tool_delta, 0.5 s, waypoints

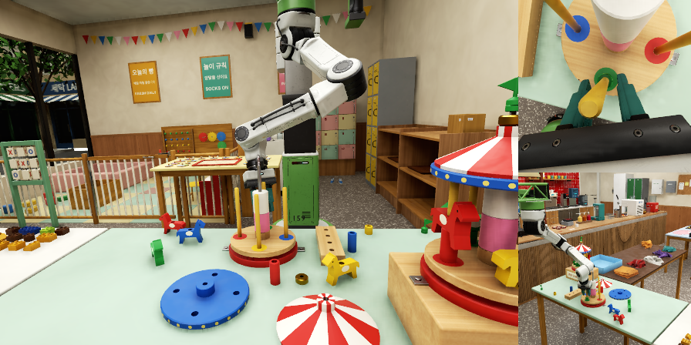R 1 283 827, 10 93 -36, -96 0 -29, 34. Base. Camera 382, -1 20 98, 100 5 0

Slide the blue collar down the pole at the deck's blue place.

R549493397502499496500 B500500500
